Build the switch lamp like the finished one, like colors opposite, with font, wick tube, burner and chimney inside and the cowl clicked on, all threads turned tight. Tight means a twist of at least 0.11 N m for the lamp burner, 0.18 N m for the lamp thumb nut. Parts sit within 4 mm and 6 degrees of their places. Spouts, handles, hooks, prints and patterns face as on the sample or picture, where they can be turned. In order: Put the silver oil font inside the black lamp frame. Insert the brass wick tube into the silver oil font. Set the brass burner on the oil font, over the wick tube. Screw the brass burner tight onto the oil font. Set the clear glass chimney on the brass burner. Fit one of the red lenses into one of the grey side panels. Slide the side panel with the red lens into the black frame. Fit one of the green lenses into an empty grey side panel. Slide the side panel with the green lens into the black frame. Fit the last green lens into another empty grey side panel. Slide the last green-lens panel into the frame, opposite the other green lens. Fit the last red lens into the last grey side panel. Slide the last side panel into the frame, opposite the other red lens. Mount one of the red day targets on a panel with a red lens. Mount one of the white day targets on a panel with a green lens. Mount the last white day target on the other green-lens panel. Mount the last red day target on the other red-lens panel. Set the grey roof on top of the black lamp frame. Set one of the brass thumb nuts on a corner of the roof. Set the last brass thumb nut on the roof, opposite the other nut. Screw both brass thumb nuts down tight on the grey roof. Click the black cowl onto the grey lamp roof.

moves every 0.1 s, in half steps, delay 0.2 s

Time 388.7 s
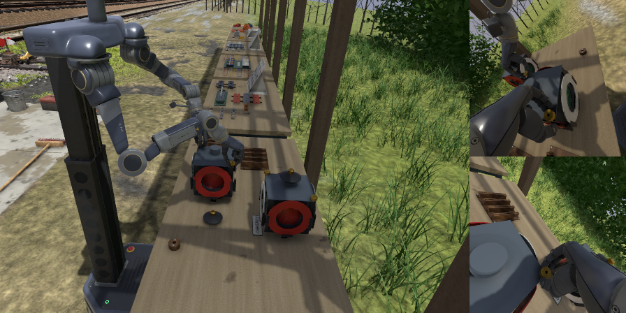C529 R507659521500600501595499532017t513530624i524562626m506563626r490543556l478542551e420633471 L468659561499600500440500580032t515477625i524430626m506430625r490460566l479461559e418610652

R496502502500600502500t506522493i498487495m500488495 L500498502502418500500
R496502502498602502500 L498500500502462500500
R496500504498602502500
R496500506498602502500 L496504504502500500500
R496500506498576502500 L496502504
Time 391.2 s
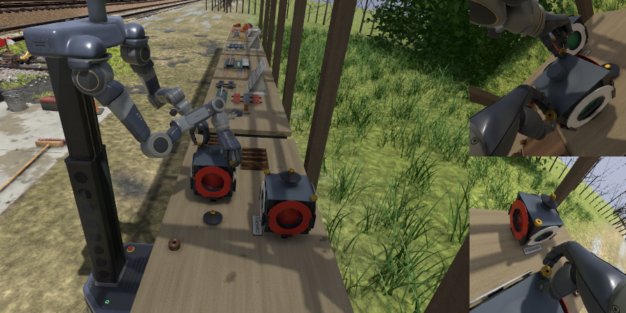C529 R507659522500600500564500423032t514523624i524570625m507570625r490541565l479539558e435628488 L469658562500600499402500518017t515469624i525437626m506438625r490460560l479460555e407631633

R498500500500408500500 L496502502498600502500r500499498l500499498e560394585
R498500498500412500500 L494500502500596502500
R496498498500416498500 L496500500500592500500
R496498498500418498500 L496500502498588500500t502480493r500499499l500499499e570422511
R496498498500418500500 L498500502498588500500
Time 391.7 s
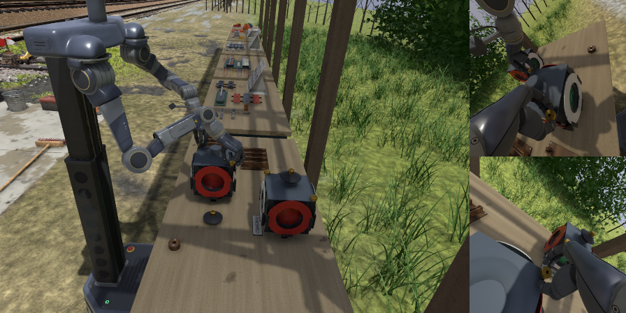C529 R507659521499600500600501502032t514523624i524570625m507570625r490541566l479539559e422634474 L469659562500600501445499583017t515469624i525437626m507437625r490459557l478459552e421608653

R498498498500416500500 L498500502500592500500
R498500498500412500500 L498500502500596500500t503479493r499498499
R500500498500406500500 L498500502500604500500
R500498498500400500500 L498500502500610500500e581486428
R500498500500398500500 L498500502500610502500
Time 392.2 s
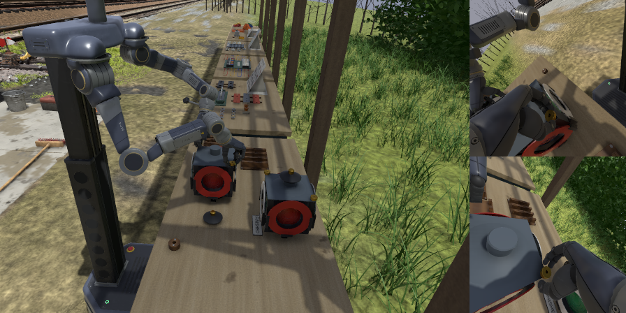C529 R506659521500600500569500572032t514523624i524570625m507570625r490541566l479539559e425629465 L469659561500600500526500597017t514469624i525437626m507437625r490458556l478458551e438596650

R498498502500398500500 L498500500500610502500e578474412
R496496504502398500500 L498500500500610500500
R498496504502398500500 L498500502500610498500e558472407
R498496504500398498500 L498500502500608498500
R498496502500418498500 L498498502500588500500e531476431
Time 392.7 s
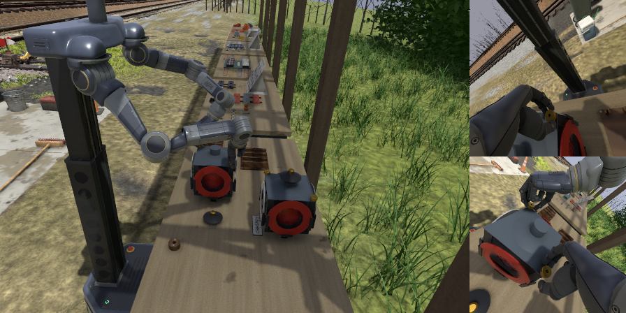C529 R507659520500600500482500598032t514523624i524570625m507570625r490541566l479539559e445613466 L469659561500600500596500527017t514469624i525438626m507437625r489457555l478458551e458591628

R498498502500458500500 L498498502500546500500
hold
hold
R496498500
hold
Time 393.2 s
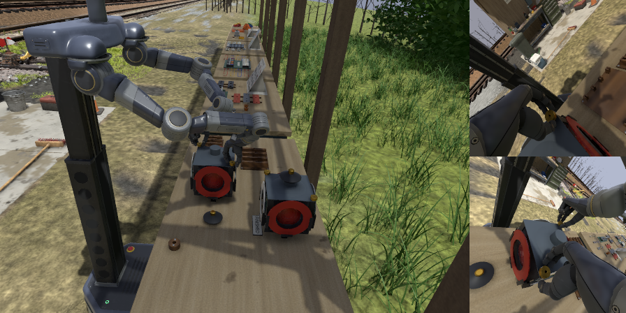C529 R507659521500600501432499573032t514523624i524570625m507570625r490541566l479539559e457600479 L469659561500600500594500467017t514470624i525438626m507437625r489457555l478458551e465587615

Lt504478493
Rt501507500i500493500m500493500 Lt502488497i498507498m499506498
Rt501505500i500496500m500496500 Lt500499500i500501500m500501500
Rt501508498i500497499m499497499r500500499l500500499 Lt500501500i500499500m500499500
Rt500504500i500495500m500496500r500499500l500500501 Lt500502500i500497500m501497500
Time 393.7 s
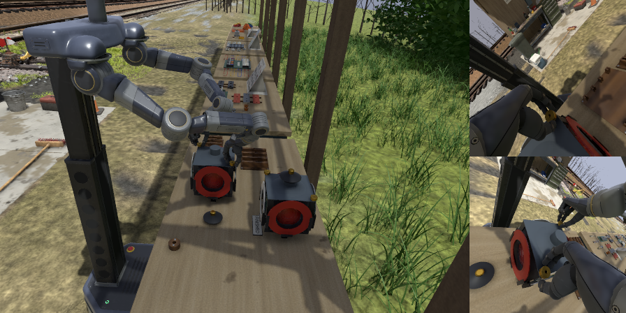C529 R507659521500600501432500573026t515526624i524567625m507567625r490541566l479539559e457601479 L469659561500600500594500467018t514470624i524438626m506437625r489457555l478458551e465587615

Rt500498500i500496500 Lt500503500i500496500m500496500
R496498500i500502501r500500501 Lt501505500i500493500m500494500r500501502l500501501
Rt501507498i499498499m500499499r500500499l501500499 Lt501504500i500495500r500502504l500501503
Rt501516496i499494498m499495497r500500497l501500497 Lr501504505l501502506
Rt501516496i499492498m499494497 Lr500502506l501501504
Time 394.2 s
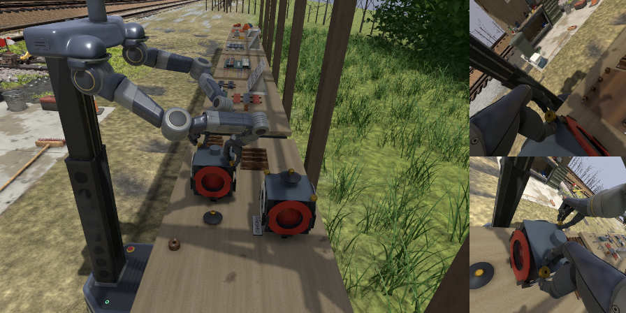C529 R507659521500600501432500573023t515527624i524566626m507564625r490540566l478539560e457601478 L469659561500600500594500467029t514475624i525431626m507431626r490457556l478459551e465587615

Rt501513497i499493498r500500497l501500497 Li499500500
Rt501513497i499492498m500493498r500500497l501500497 L496498500500480500500m500501500r500500502l500500502
Rr500500497 L496500500500436500500r500500502
R496498500500518500500t502513496r500500497l500500498 L498500502500404500500r500500502e467524569
R496500500500558500500r500500497l500500498 L498500504500392500500r500500502l500500502
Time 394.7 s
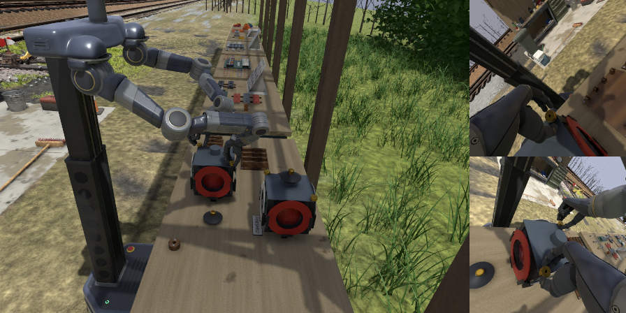C529 R507659521500600501432500573018t515531624i524565625m506564625r490540561l480539556e457601478 L469659561500600500598500479032t515476624i524430626m507430626r490460563l478460557e464587616

R494500500500590500500e437564427 L498498502500392500500r500500502e444524587
R494500498500600500500t502515495i498492497r500501498l500501498 L496498498500392500500l501500501
R492500498500602500500t503517495i498491497m500493497 L496498500500392500500l501501501e426520581
R494500500502602500500t504519494i498490497m500492497 L496498502500392500500
R494500502502600500500t505520494i498489497m499490496r499501499l500501499 L496500502500394500500e425510565
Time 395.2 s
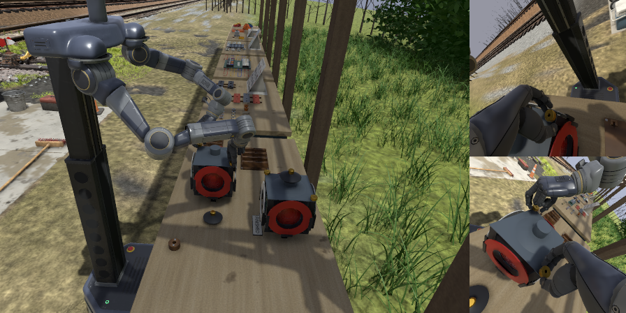C529 R507659521500600500491500600018t513531624i524564625m506563625r491540558l479540553e445613465 L469659561500600500570500572032t515476624i524430626m507430626r490460566l478460559e451594638

R494500502500594500500 L496500500500400500500
R494500502500590500500t505520493r499501499l500501499 L496498500500404500500e433518537
R496500504500586500500 L496498498500408500500e432542519
R496500504500582500500 L494500498500412500500
R496500504500582500500t505520493r500502499 L496500500500412500500e432576483
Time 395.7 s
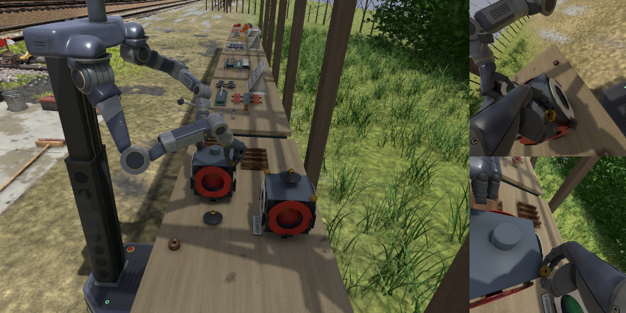C529 R507659521500600501572499569017t513531624i524564625m505562625r490541557l478541551e426628463 L469659562500600500482499598032t515476624i524430626m507430626r490460566l479461560e431598654

R496500504500586500500 L500500500500408500500
R496500504498590502500 L500500500500402498500
R498500504498596502500 L500498500502396498500
R498500504498600500500 L500498500502408500500
R498500504498602500500e561476551 L498500502502448500500
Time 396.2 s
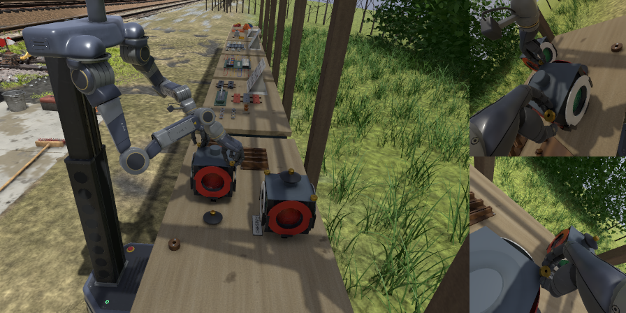C529 R506659521500600501600500495017t514531624i524565625m505562625r490543556l478541551e421633473 L468659561500600499414501550032t515476624i524430626m507430626r490460566l479461560e411620646

R500500504500602500500
R500500504498602500500
R500500506498586502500i498488496m501493497l500501500
R500500504498548502500 L498502500
hold
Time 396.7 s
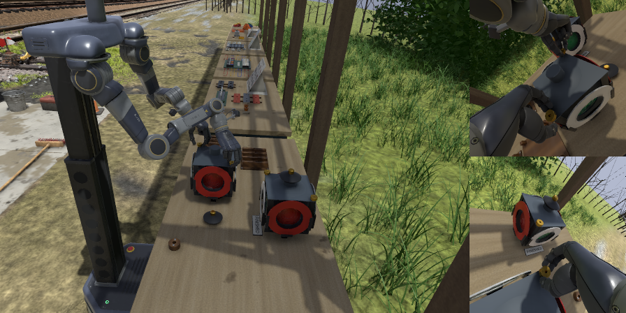C529 R506659521501600501555500417017t514531624i524564625m505562624r490543556l478541551e435628488 L468658561500600499402501520032t515476624i524430626m507430626r490460566l479461560e406631633

hold
hold
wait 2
Rt507520493m500491496 L500500500
hold
hold
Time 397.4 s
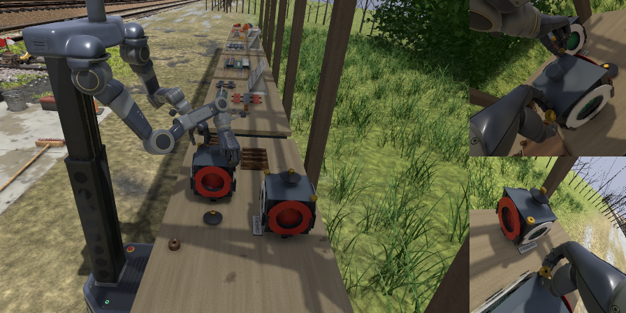C529 R506659521500600500544500410017t513531624i523564625m506563625r490543556l478542551e438625493 L468659561500600500402500520032t515476624i524430626m507430626r490460566l479461560e407631633

R498500500500500500500
hold
hold
Rm499493497
Rt504520493i498489496 Lt500499500i500503500m500501500
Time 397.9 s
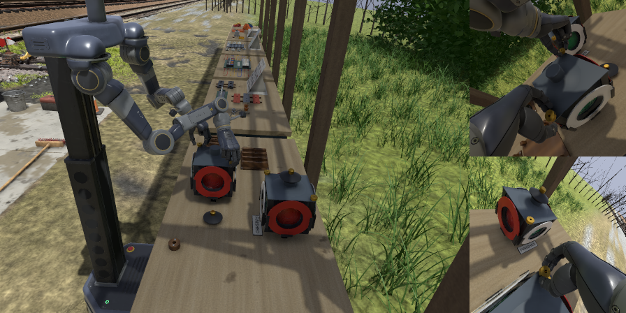C529 R506659521501600501543500410017t515531624i523564625m506562624r490543556l478542551e438625493 L469659561500600500402500520032t515476624i524430626m507430626r490460566l479461560e407631633

R500498502t502510498i499495499m500497499 Lt500491500i500507500m500510500
R500498504t500499500i500499500m501500500 Lt500489500m500508500
Rt500498500i500501500m501502500 Lt500495500i500507500
R500498504500498500500t500497500i500502500m501502500 Lt500499499i500503499
Rt501497500i500504500m500503500 Lt501491497i499506498m499507497r500499498l500500499
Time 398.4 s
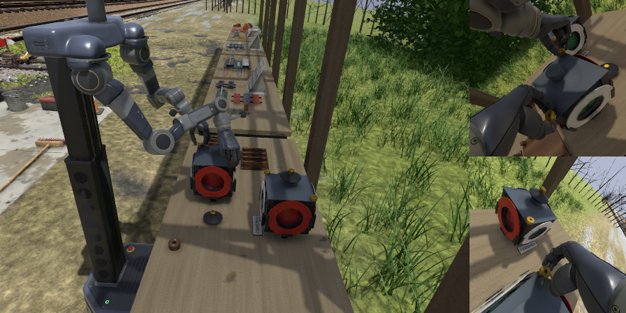C529 R506659521501600501543500410020t515529624i524565626m506563625r490543556l478542551e438625493 L469659561500600500402500520020t515471625i524435626m507436626r490460566l479461560e407631633

Rt501497500i500504500m500503500 Lt502481494i498509497m499510496r500500497l500500497
Ri500502500m500502499 Lt502483495i499508497m499509496l501500497
Li499508497r500500497
Rt500499500 Lr500500497l501499497
hold
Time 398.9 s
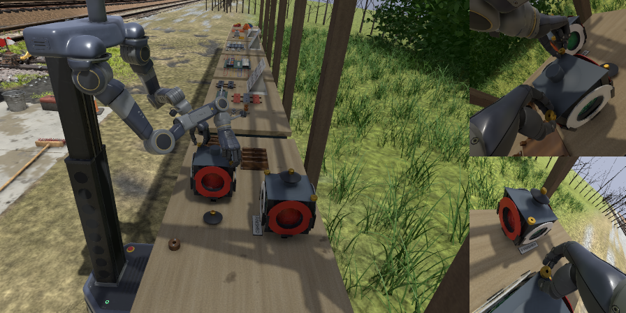C529 R507659522500600501544500410028t516526624i523570625m507568624r490543556l478542551e439625493 L469659561500600500402500520018t515470624i524437625m506437626r490460563l479461557e407631633

R496500498500474500500 Lr500500497
R496500498500432500500 Lr500499497l500500498
R494500496500406500500 L498500500500528500500
R496498496500400500500e441530435 L496500500502572500500r500499498l500500498
R496498498500402498500r500499501l500500501 L496500502500596500500
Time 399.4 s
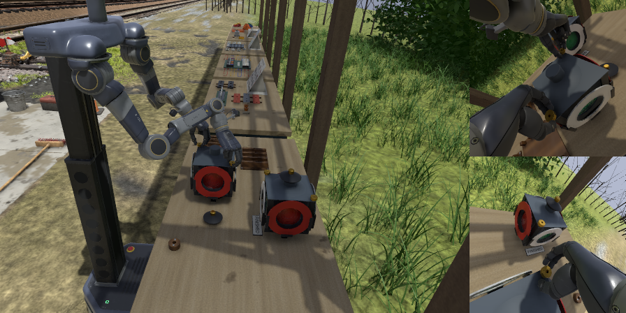C529 R507659522500600501571501429029t516525624i523569625m507568624r490543556l478542551e435628488 L469659561500600500403500523018t515470624i524437625m506437625r490460559l479460553e407631633

R498500500500406498500t500499500m500501501r500498504l501498503 L496502502498600502500t501483494i498510497m500509496r500499498l500499499
R498500500500412498500l501497504 L496500500498596502500t501480493i498512497m500511496l500499499e577390562
R498498498500416498500l501498505 L496500500500590500500t500479492i498513496m500512495r499499499
R496498498500418500500m500501500r500499505e499490460 L498500500500586500500t500480493r499499499l500499499
R498498496500418500500l500500503 L498500500500588500500e562456487
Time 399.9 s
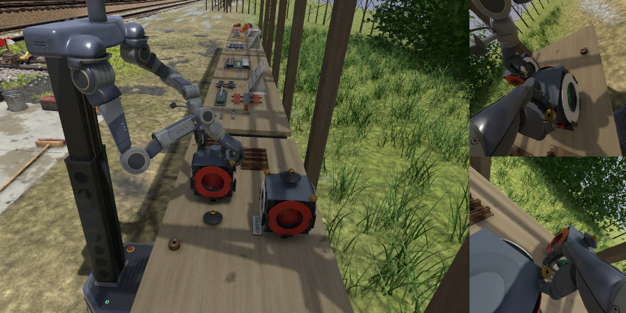C529 R506659521500600501600500509030t515524624i523569625m507569625r490541559l478540554e421634475 L469659562500600500453500588017t516469624i524436626m505437625r490458557l478459551e421607654

R498500496500416500500r500500504 L498500500498590500500
R498500498500412500500i500501500r500500502l500500502 L498500500498594502500
R498500500500406500500r500500502 L498500500500602500500t500482494i498511497m501511496r500499500
R500500498500400500500 L498500500500608500500t499486496i498509498m501509497e583484430
R500498498500398500500l501500501 L498500500500610500500
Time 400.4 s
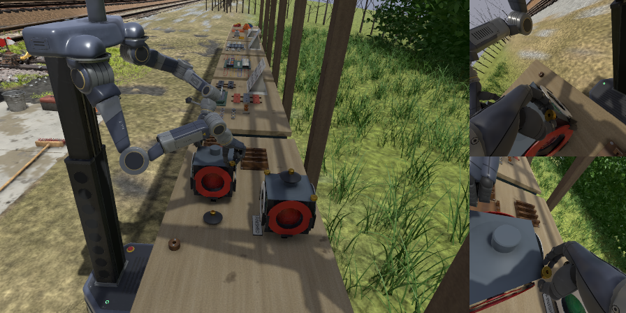C529 R506659521500600500563500578031t515524624i523570625m507570625r490540565l478539558e425629465 L469659561500600500535500594017t516469624i524437625m505437625r490458556l478458551e438596650

R498496500500398498500r500500501 L498500500500610500500t500484495e576476411
R498496502502398498500 L498500502500608500500t500482494i498511497m499510496
R498498504500398500500 L498500502500608498500t500479493i498512496m499511495e556474409
R498498504500398500500 L498500500500608498500t501478492m499512495
R498496502500416500500 L498500500500588498500t500484495i499509497m500509496e533476429
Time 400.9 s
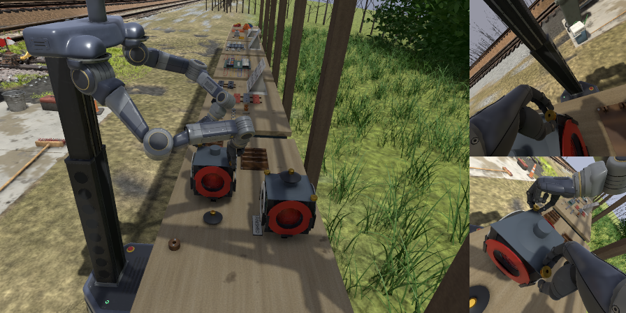C529 R507659520500600500473500596031t515524624i523570625m507570625r490540566l479539560e445613465 L469659561499600499598501519017t515470624i524437626m506437626r490457556l478458551e458591629

R496496502500458500500 L498500500500544500500t500483494
R496498500 L498500500500512500500t500481493i498511496m500511495
R496500498500500498500 Lt501478492i498512496m500512495
Lt501481494i498510497m500511496
R496500498500500500500 Lt500485496i499508498m500508497
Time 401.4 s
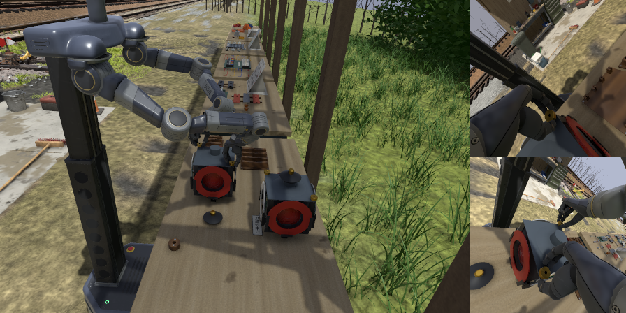C529 R507659521500600501432500573031t515524624i523570625m507570625r490540566l479539560e457601478 L469659561499600500595501469017t514469624i524437625m506437625r490457556l478458551e465587615

Rt500507501i500492500m500493501 Lt500492498i499505499m500505498
R498498502t500501500i500498500m500499500 L498498500500500498500t500499500i500501500m500501500
Rt500509498i500495499m499496499r500500498l500500499 Lt500501500i500499500m500499500
Rt499501500i500494500m500494500r499500500l500499500 Lt500502500i500498500m500498500
Rt499499500i500495500m500496500r500500501 Lt500503499i499497499m500497499
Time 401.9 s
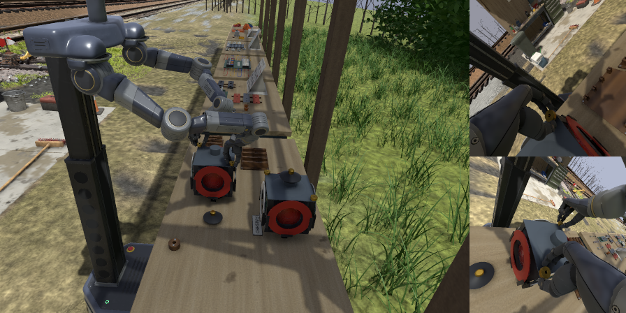C529 R507659521500600501432500573024t516527625i524566626m507567625r490540566l479539560e457601478 L469659561500600500595500469019t515471624i524436626m506436626r490457556l478458551e465587615

R496498500i500501500m500496500r500500501 Lt500505499i499494499m500494499r500501502l500501501
Rt500506499i499497499m500499499 Lt500504500i499494499r500503503l500502504
Rt501515496i499492497m499494497r500500497l500501498 Li500497500m500497500r500502506l501503504
Rt501517495i499491497m499493497l501500497 Lr500500504l501501505
Rt501515496r500500497l501501497 Lr500500503
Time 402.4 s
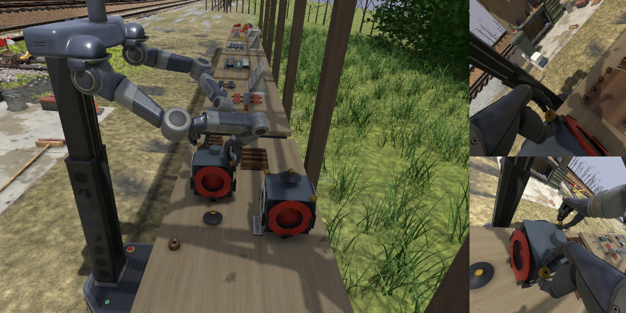C529 R507659521500600501432500573020t515528624i524564625m506563625r490540566l479539560e457601478 L469659561500600500595500469031t514476624i523429625m506430625r490459558l478460553e465587615

Rt501515496i499491498r500500497l501501497 L496500502500480500500t501500500r500500502l501500503
Rr500500497 L496500502500438500500r500500502l500500502e481516544
R496498500500518500500t501515495i498490497m500493497r500500497l500500498 L498500504500404500500r500500502l500500502
R496500500500558500500t501516495m500492497r500500497l500500498 L498498504500394500500r500500502l500500502e454524583
R494500498500590500500l500500498 L496498502500392500500r500500502
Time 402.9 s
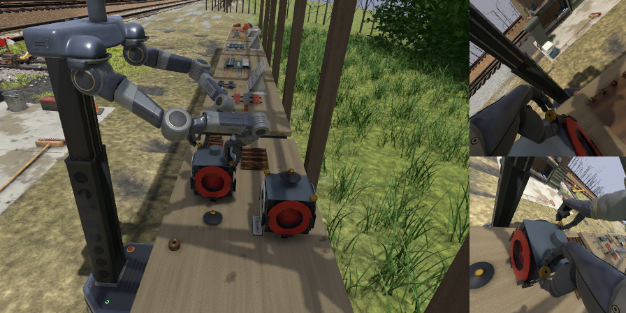C529 R507659521500600501433500574018t515530624i524563626m506562625r490540561l479540555e457601478 L469659561500600500600500499032t515476624i524430625m506430625r490459563l478461558e463588620

R494500498500602500500t503518494i498490497r500501497l500501498e423568434 L496498500500392500500e434524585
R494500498500602500500t503520494m500492497l500501498 L496498500500392500500r500501501
R494500500500602500500t504521493i498489496m500491496 L496500502500394500500e423516574
R494500500500598500500m500490496r500501499l500501499 L496500502498396500500
R494500500500594500500t505521493l500501499 L496498500500400500500e435502551
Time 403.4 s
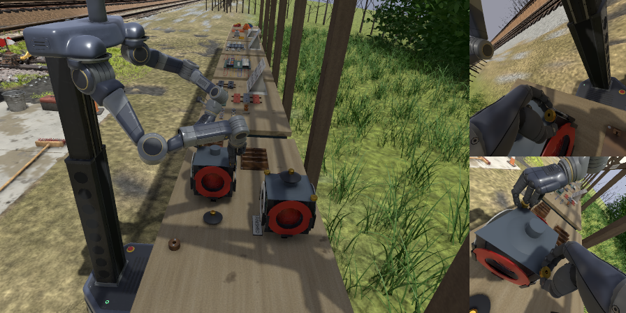C529 R507659521500600500511500599017t513530624i524562625m506562625r490541557l478541552e440616463 L469659562500600501553499585032t515476624i524430625m506430625r490460566l478461560e446595643

R494500500500590500500r500501499 L494498498500406500500e437516535
R494500500502584500500 L496500498500410500500e434540519
R494500502500582502500 L496500498500412500500
R494500502500584502500i498488496r499501499 L496498498500412500500e434576483
R494500502498586502500 L498498498500408500500
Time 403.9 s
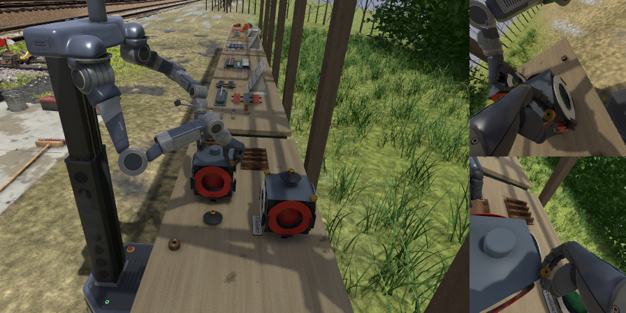C529 R507659521501600501582499557017t513530624i524563625m506562625r490542556l478542551e423629464 L469659562500600500467500594031t515476624i524430625m506430625r490460566l478461560e427600655

R494500504498588502500 L498500500502404500500
R494500504498594502500 L500500500502398498500
R496500504498600500500 L498498500502408498500
R496500504498602500500e561476553 L496500502502448500500
R496500504498602502500t505520493r500501500
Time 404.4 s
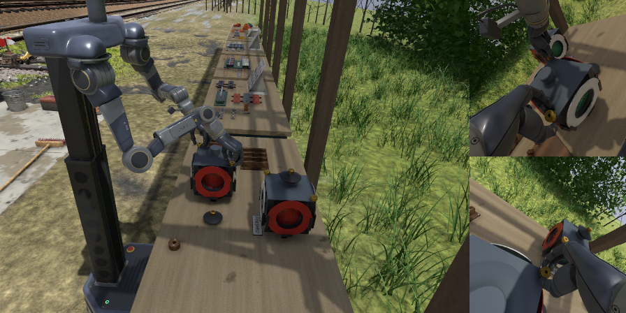C529 R507659521500600501597500477017t514531624i524563625m506562625r490542556l478542551e423633475 L469659561500600499406501535031t515476624i524430625m506430625r490460566l478461560e409625641

R498500504498602502500 L498504504
R496500506498586502500
R496498504498548502500
hold
hold
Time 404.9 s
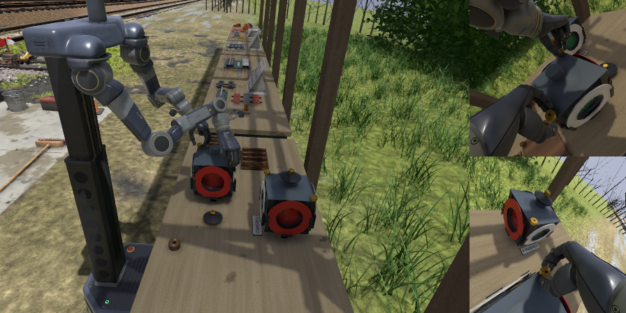C529 R507659521501600501546500411017t514531624i524563625m506562625r490543556l478542551e437626491 L469659562500600500402500521031t515476624i524430625m506430625r490460566l478461560e407630634

hold
Rt503512497i498492498m500494498 Lt500494500i500506500m500507500
Rt500502500i500498500m500499500 Lt500496500i500505500m500504500
Rt500499500i500501500m500501500 Lt500493499m500504499r500499499l501500499
Rt500498500i500502500m500502500 Lt500497500i499500500m500505500r500499500l501500500
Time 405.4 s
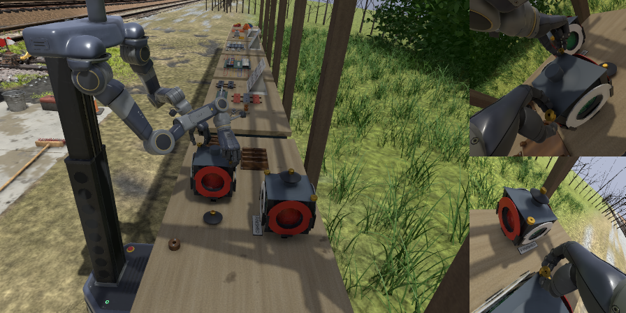C529 R507659521500600500544500410018t515530624i524564626m506562625r490543556l478542551e439625493 L468659561500600500402500521026t515474624i524433625m506433625r490460566l478461560e407630634

Rt500497499i500503499m500503499 Lt500497500i500499500
Rt500495500i500505500m500505500r500499501l500499501 Lt500499500i500502500m500501500
Ri500505500m500505500r500499502 Lt501490497i500507498m500504497r500500498l500500498
Ri499503500m500504500r500498506l501498505 Lt501487496i499508498m500505497r500500497
R498498498500484500500r500499504l501499503 Lm500506497l501500497
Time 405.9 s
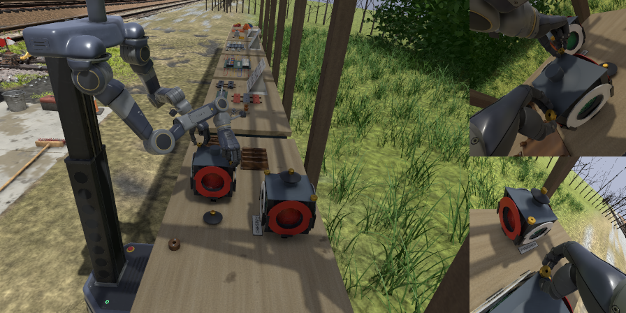C529 R507659522500600500544500410028t515526624i524569626m506568625r490543556l478541551e439625493 L469659562500600500402500521021t515471624i524434626m506435626r490459566l479461560e407630634

R498500498500446500500i500499500m501500500r500497504l501499506 Lt501488496i499507498m499506497r500500497l501500497
R496502498500414500500r500498504e453530435 L498498498500516500500t501486496i499509498m499508497r500500497
R494500496502400498500l500499504 L498500498500558500500l500500498
R496498498502400500500 L498500500500592500500t501485496r500500497l500500498
R498498500500406500500r500501501 L496500502500598500500t502483495l500500498
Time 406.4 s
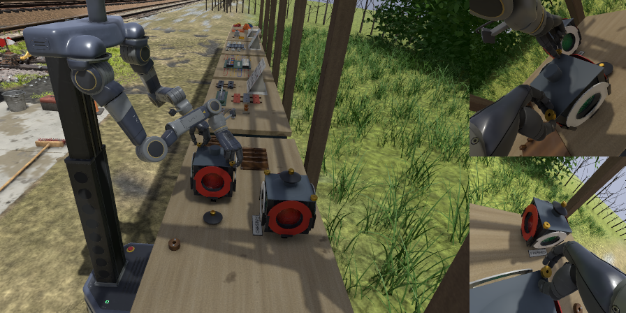C529 R507659522500600500580500439031t514524624i524570626m507570625r490539563l479539558e433629485 L469659561499600500405499532018t515469624i524436625m506436624r490460561l479461555e407629636

R498500500500412498500r500501501e463510455 L496500502498594500500t502482494i498510497m500509497r500499497l500499498
R498500498500416498500r500501501 L498500500498592500500t501481493i498511496m500510496l500499498e579394542
R496498496500418498500 L498500500500588500500r500499498
R496498496500418498500r500500501 L498500500500586500500l500499499
R498500496500416500500 L498500500500588500500r499499499l500499499
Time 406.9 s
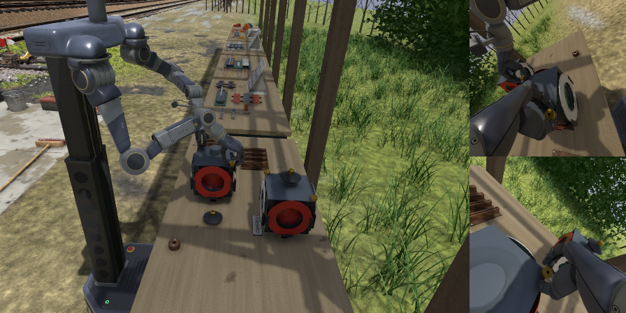C529 R506659522500600500598500520031t514524624i524570626m507570625r490540565l478539559e421633472 L469659562500600500464500593017t516468624i524435625m505436625r490459558l479460552e424603655

R500500496500414500500 L498498500500592500500
R500500498500408500500 L496500498500600502500
R498498500500402500500 L496500498500606502500i498512497r500499499
R498498500500398500500 L496498500498608500500e580484422
R498498500500398500500 L496498500498610500500
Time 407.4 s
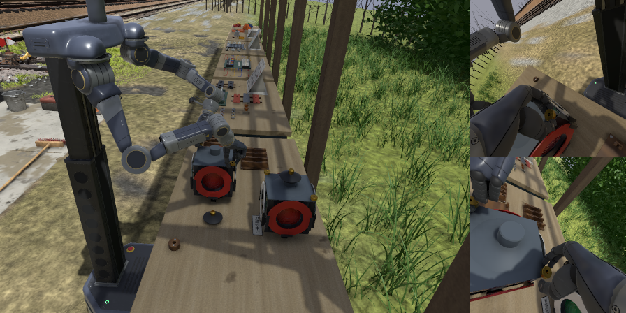C529 R507660521500600500553500585031t514524624i524570626m507570625r490540566l478539559e427627462 L469659562500600501548500588017t516468624i524435625m505436625r490458557l478459551e441595648

R496496500500398500500 L496500500500610500500e570474407
R496496502502398500500 L496500500502608500500
R498496504502398498500 L496500500500606498500e550472411
R498496504500408498500 L496498502500596500500
R496496502500446500500 L496498502500558500500
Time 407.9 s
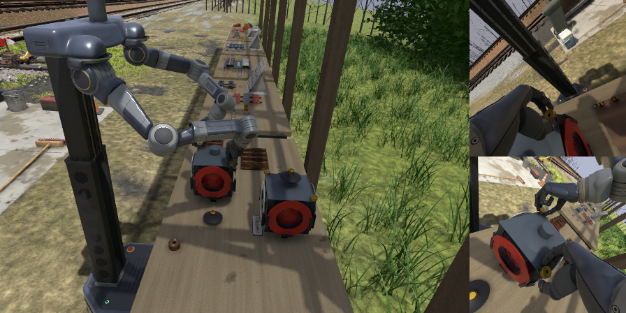C529 R507660521500600501461499592031t514524624i524570626m507570625r490540566l478539559e448610467 L469659561500600500600500505017t516468624i524436625m505437625r490457556l478459551e460590625

R496498500500482500500 L496498502500520500500
hold
R496498500
hold
Ri500498500 Lt500481494i498510497m500508497
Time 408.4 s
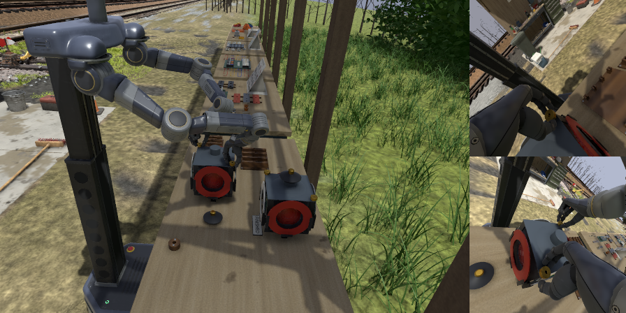C529 R507659521500600501432499574031t514524624i524570626m507570625r490540566l478539559e457601478 L469659561499600500595500469017t516469624i524436625m505437625r490457556l478459551e465587615

Rt501508500i500494500m499491500 Lt500491498i499505499m500504499
Rt501511500m499489500 Lt500501500i500499500m500499500
Ri500494500m500495500 Lt500501500i500498500m500498500
Rt500499500i500498500 Lt500502500i500497500m500497500
Rt501508497i499495498m500496497r500500499l501500499 Lt500503500i500496500m500496500
Rt502517494i498491497m499491496r500500497l501500497 Li500496500
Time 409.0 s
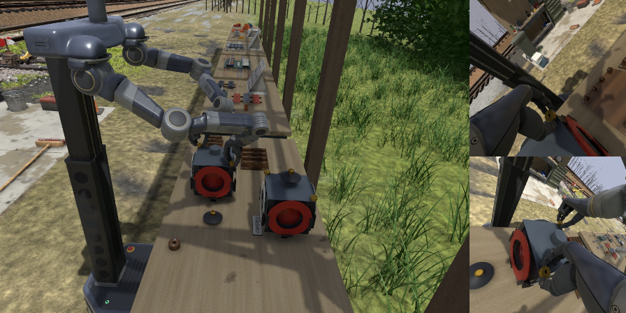C529 R507659521500600501433500574020t515529625i524565626m506564626r490540566l478539559e457601478 L469659561499600500595500469022t515471624i524435625m505435625r490457556l478459551e465587615

Rt502516495 Lt500502500
Rr500500497 Lt500502500m500499500r500502503l501502502
Rm500493498r500500497l501501497 Lt500502500m501499500r500502506l501502505
Lt500502500m501499500r500502506l501502505
Rr500500497 L498498500500472498500m501499500r500500503
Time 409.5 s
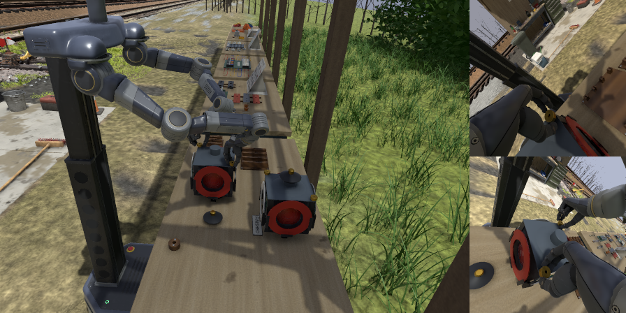C529 R507659521500600501433500574018t515530624i524564625m505562625r490540563l479539557e457601478 L469659561499600500595500469029t515474624i524430625m505431625r490459558l479460552e465587615

Rr500501497l500500498 L498498500500428498500r500500502l500500502e479514550
R496500500500526500500 L498500502500400500500r500500502l500500502
R494500500500568500500 L498500504500394500500e452524583
R494500498500594500500r500501498l500501498e433564425 L496498502500394500500r500500502l500500502
R492500498500600500500t502518494i499491497 L494498500500392500500r500500502
